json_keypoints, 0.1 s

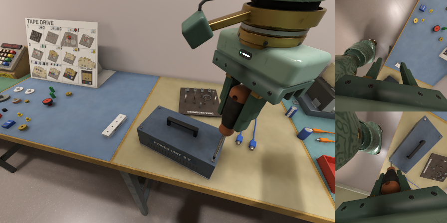R 377 -110 1084, 0 0 -100, 93 37 0, 33. L 439 361 1124, 0 0 -100, 100 0 0, 50. Base. Head 0 43. Camera 204 0 1255, 73 0 -68, 0 -100 0
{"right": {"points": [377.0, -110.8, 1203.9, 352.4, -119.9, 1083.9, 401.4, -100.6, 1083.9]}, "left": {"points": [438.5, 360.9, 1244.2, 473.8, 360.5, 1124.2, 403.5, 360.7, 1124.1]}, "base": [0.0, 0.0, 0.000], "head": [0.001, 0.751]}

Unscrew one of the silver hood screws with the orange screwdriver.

{"right": {"points": [377.6, -110.6, 1203.5, 367.6, -108.9, 1083.5, 387.8, -111.1, 1083.6]}, "left": {"points": [438.5, 360.9, 1244.0, 473.8, 360.5, 1124.1, 403.5, 360.7, 1124.0]}, "base": [0.0, -0.1, 0.000]}
